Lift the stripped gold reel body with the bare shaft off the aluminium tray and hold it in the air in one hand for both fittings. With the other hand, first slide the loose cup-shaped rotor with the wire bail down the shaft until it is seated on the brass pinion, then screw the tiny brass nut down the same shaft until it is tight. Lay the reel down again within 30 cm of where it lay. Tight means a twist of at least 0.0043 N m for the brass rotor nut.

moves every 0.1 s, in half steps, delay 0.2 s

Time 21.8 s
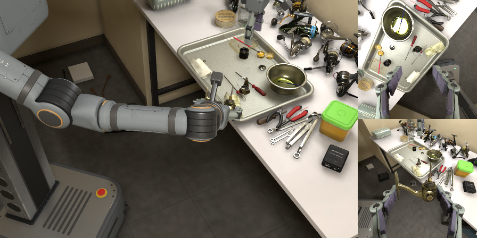C547 R526697443526558578595500469080e432669419 L557699527500600500454500411071e476651533

L491498496
hold
hold
hold
hold
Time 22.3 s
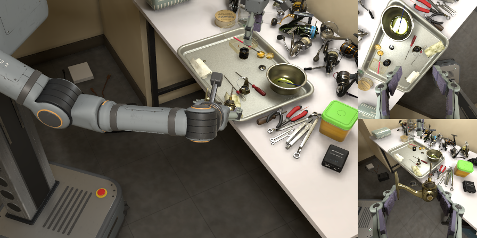C547 R526697443526558578595500469080e432669419 L557699527500600500454500411071e476652533

R496502500 L496502500
R496512500e504508498 L496512500e502508497
R496528500e504524498 L496528500e502524497
R496544500e504540498 L496542500e502540497
R498554499e504544498 L496554500e502546497
R498562499e504546498 L496560500e502548497
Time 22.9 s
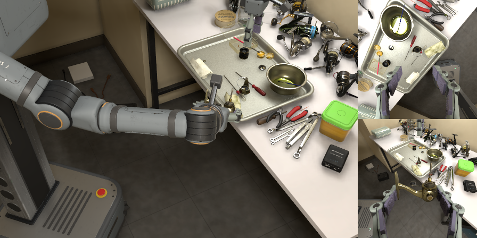C547 R526699443526558577595500469080e432671419 L557702527500600500454500411071e476654533

R496558500e504546498 L494558498e502548497
R496552500e504546498 L494552498e502544497
R496546500e504546498 L494548498e502544497
R496546500e504546498 L496548500e504544498
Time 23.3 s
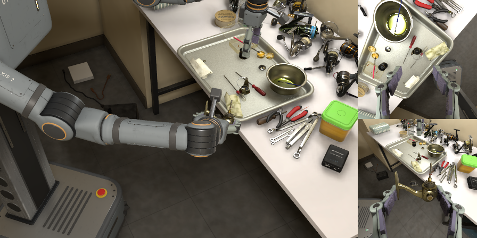C547 R526710443526558578595500469080e432680419 L557712527500600500454500411071e475664533

R496550500e504546498 L496550500e502546497
R496548500e504546498 L496548500e502544497
R496550500e504544498 L496550500e502544497
R496548500e504544498 L496546500e502544497
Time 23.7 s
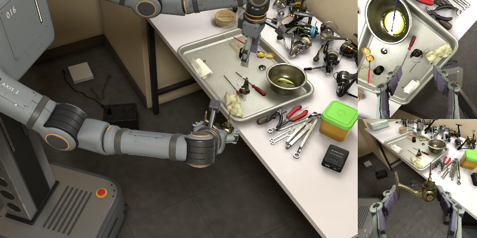C547 R526720443526558578595500469080e432692419 L557723527500600500454500411071e475675533

R496548500e504544498 L496546500e502544497
R496548500e504544498 L496546500e502544497
R497546498e504544498 L496548500e502544497
R496544500e504544498 L496544500e502544497
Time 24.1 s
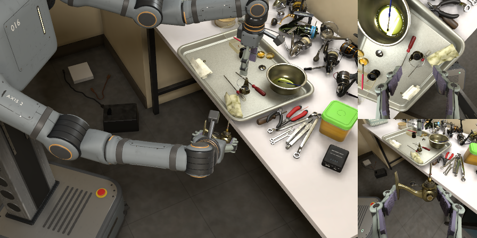C547 R526730443526558578595500469080e432701419 L557732527500600500454500411071e475684533

R496536500e506544499 L496536500e504542498
R497522501e506532499 L496522500e504528498
hold
hold
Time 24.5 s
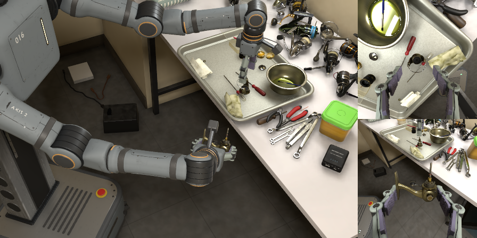C547 R526737443526558578595500469080e432709419 L557740527500600500454500411071e476692533

R496498500
hold
hold
hold
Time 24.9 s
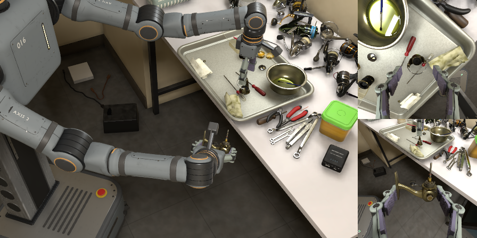C547 R526738443526558578595500469080e432710419 L557740527500600500454500411071e476693533

L494528501500484500500
L494554501500470500500
L493566503500472500500
L494552501501484498500
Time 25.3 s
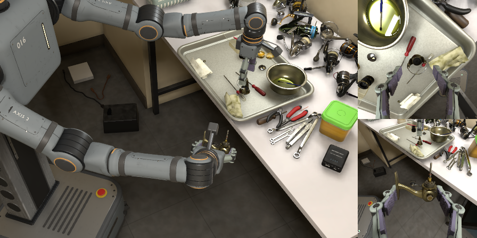C547 R526738443526558578595500469080e432710419 L557741527500600500455500410071e476693533

L494532501501494498500
L494518498
hold
L496500500
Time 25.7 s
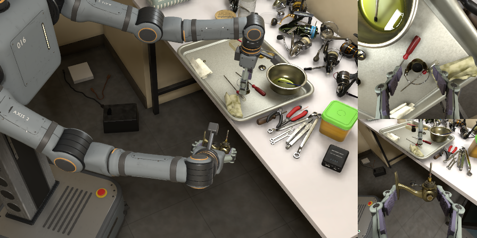C547 R526738443526558578595500468080e432710419 L557752527500600500467500405071e475695533

hold
L494498501500500500480
hold
hold
hold
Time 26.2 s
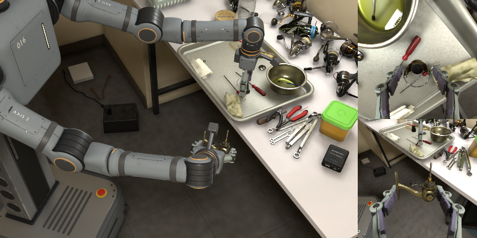C547 R526738443526558578595500469080e432710419 L557753527500600500468500405071e475695533

hold
hold
hold
L496496500500500500496
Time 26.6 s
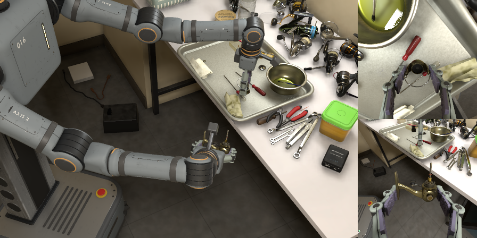C547 R526738443526558578595500469080e432710419 L557753527500600500468500405054e475695533

hold
hold
hold
hold
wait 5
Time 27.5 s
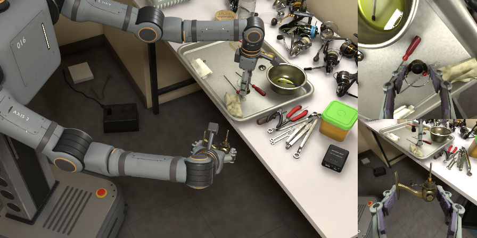C547 R526738443526558578595500469080e432710419 L557753527500600500468500405054e475694533

L493474496
L493450493498500499500
L490424482492500502500
L485414469484500506500
L480406449477500509500
L476404434472500510500
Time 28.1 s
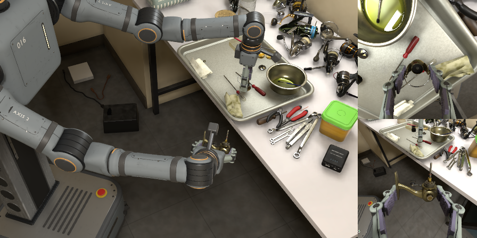C547 R526738443526558578595500469080e432710419 L557746526500600499468499405054e475695533

L472406418470500509500
L469412408470500509500
L465422399470500509500
L464428393472500510500
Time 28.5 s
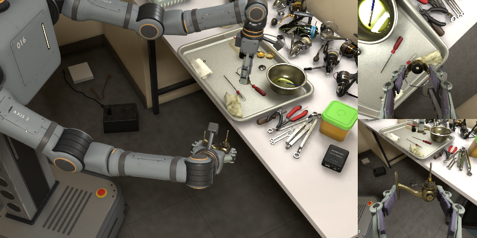C547 R526738443526558578595500469080e432710419 L554731516495599484468483407054e477691532

L464436386472500510500
L463444384473500509500
L460454381471500508500
L461462380471500508500
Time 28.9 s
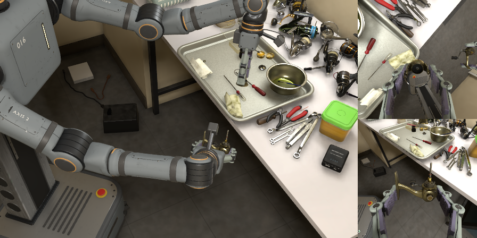C547 R526738443526558578595500469080e432710419 L548718498490594468470467411054e477688528

L461474380470500509500
L461488380473500509500
L462504390480500506500
L467516400488498504500
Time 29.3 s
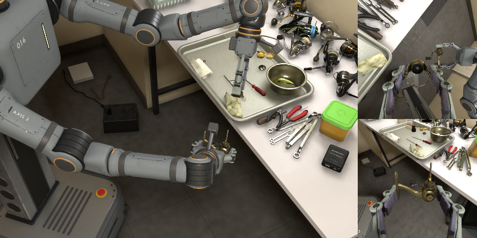C547 R526738443526558578595500469080e432710419 L542711477485587453472451418054e476689521

L472526418
L477530435
L484522461498500499500
hold
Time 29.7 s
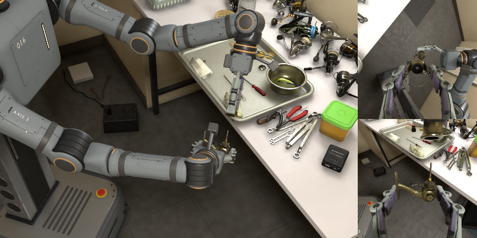C547 R526738443526558578595500469080e432710419 L537713459483582446474443422054e473692514

L495502497
hold
hold
hold
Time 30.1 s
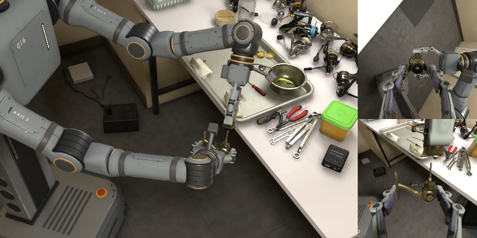C547 R526738443526558578595500469080e432710419 L535717454483582445474443423054e471694511

hold
hold
L498498503
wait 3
L494506494502502501500
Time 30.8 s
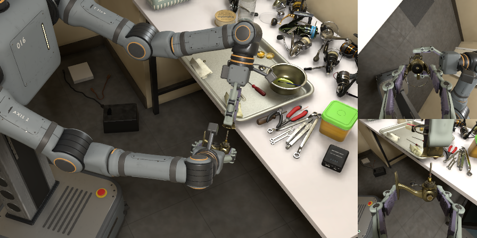C547 R526738443526558578595500468080e432710419 L535717454483582445474443423054e471694511

L491516485503502502500
L489522481
L490522482
L493520486
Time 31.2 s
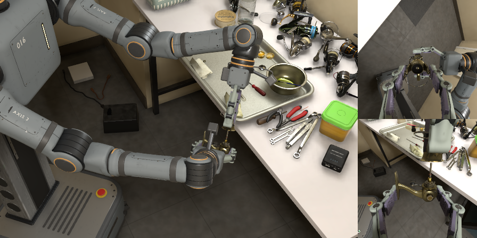C547 R526738443526558578595500468080e432710419 L535719453482582446474443422054e471694511

L493518486
L492512490
hold
L496500500
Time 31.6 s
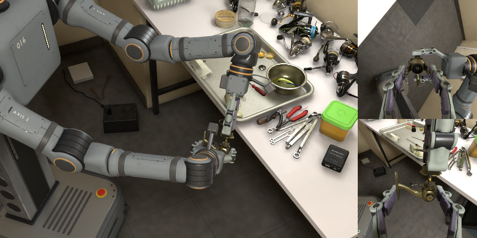C547 R526738443526558578595500469080e432710419 L534723450482582446474443422054e470694509

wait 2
L497500501
L497502498
L496506495
L494508494
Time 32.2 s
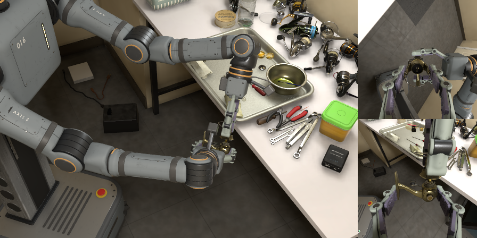C547 R526738443526558578595500469080e432710419 L534723450482582446474443422054e470695508

L494508494
L494508494
L494508494
L494510494
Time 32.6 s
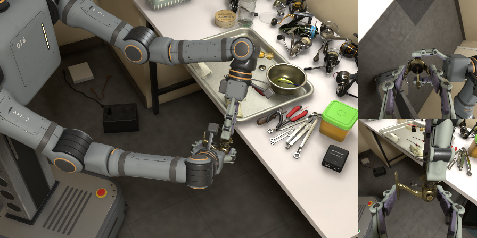C547 R526738443526558578595500468080e432710419 L534725448482582446474443422054e469695508

L494510494
L493512493
R497496501 L496496502
hold
